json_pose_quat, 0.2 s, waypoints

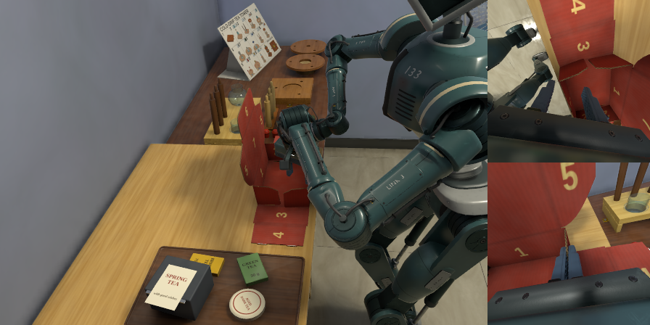R 443 -218 61, 90 -8 -43, -10 -100 0, 2. L 385 36 130, -4 -21 -98, 83 -55 9, 50. Base. Camera 404 1023 878, 11 -81 -57, -99 -6 -10
{"right": {"position": [0.443, -0.218, 0.061], "rotation": [0.024, 0.846, -0.041, 0.532], "gripper": 0.002}, "left": {"position": [0.385, 0.036, 0.130], "rotation": [0.087, 0.879, 0.464, -0.066], "gripper": 0.050}, "base": [0.000, 0.000, 0.000]}

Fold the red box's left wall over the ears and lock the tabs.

{"right": {"position": [0.444, -0.217, 0.050], "rotation": [0.025, 0.849, -0.036, 0.526], "gripper": 0.004}, "left": {"position": [0.408, 0.069, 0.133], "rotation": [0.080, 0.934, 0.345, -0.044]}}
